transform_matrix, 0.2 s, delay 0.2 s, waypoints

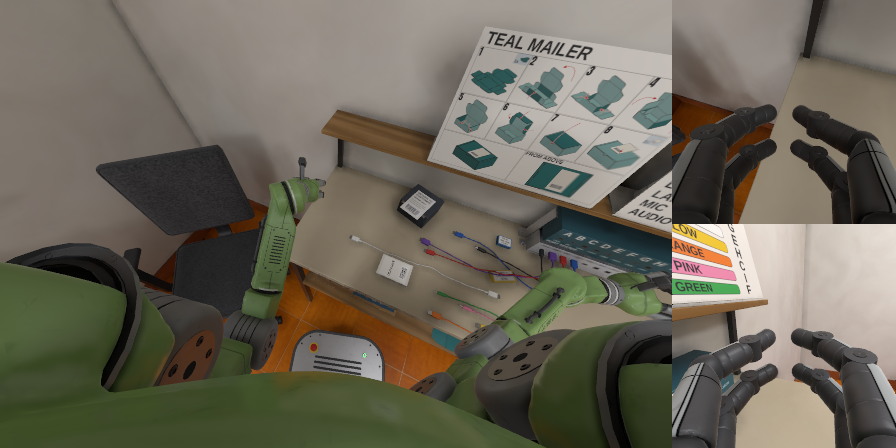R 320 -757 221, 0 -99 10, -100 1 3, 13, tips 18 -15 147, 18 14 147, -18 15 146, -18 -14 146. L 585 156 161, 74 -2 -67, -2 -100 1, 13, tips 18 15 146, 18 -14 147, -18 -14 147, -18 14 147. Base. Camera 100 7 733, 52 7 -85, 13 -99 0
right matrix: 0.029 -1.000 -0.002 0.320 0.104 0.005 -0.995 -0.757 0.994 0.029 0.105 0.221; gripper: 0.013; thumb: 0.018 -0.015 0.147; index: 0.018 0.014 0.147; middle: -0.018 0.015 0.146; ring: -0.018 -0.014 0.146
left matrix: 0.670 -0.018 0.743 0.585 -0.008 -1.000 -0.017 0.156 0.743 0.005 -0.670 0.161; gripper: 0.013; thumb: 0.018 0.015 0.146; index: 0.018 -0.014 0.147; middle: -0.018 -0.014 0.147; ring: -0.018 0.014 0.147
base: 0.000 0.000 0.000

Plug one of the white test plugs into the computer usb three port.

right matrix: -0.043 -0.971 -0.235 0.325 0.028 0.234 -0.972 -0.667 0.999 -0.049 0.017 0.194; thumb: 0.018 -0.015 0.146; middle: -0.018 0.014 0.147
left matrix: 0.670 -0.018 0.743 0.585 -0.007 -1.000 -0.018 0.156 0.743 0.007 -0.670 0.161; gripper: 0.014; thumb: 0.018 0.015 0.147; index: 0.018 -0.015 0.147; middle: -0.018 -0.015 0.147; ring: -0.018 0.015 0.147
